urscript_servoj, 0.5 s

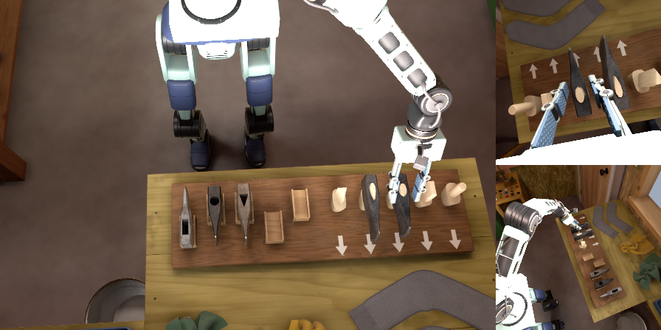R joints -37 51 19 86 -60 40 -87, 525 432 145, 47 0 -88, 0 -100 0, 44. Torso joints 434. Base. Camera 844 41 1262, -35 2 -94, 6 100 0
servoj([-0.6538, 0.8871, 0.3258, 1.5057, -1.0551, 0.7061, -1.5108])
rq_move(173)
set_torso([0.434])
set_base([0.000, 0.000, 0.0000])

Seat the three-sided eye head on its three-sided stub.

servoj([-0.5887, 0.6767, 0.3137, 1.7527, -1.0776, 0.6388, -1.4808])
